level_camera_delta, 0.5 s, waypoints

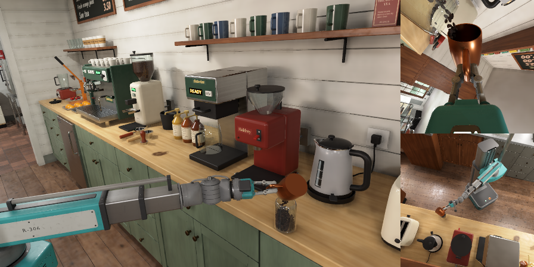R 196 456 748, 100 -5 -8, 3 -68 73, 10. Camera 627, -2 33 94, 100 7 0

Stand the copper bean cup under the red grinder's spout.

R498499507490503500490
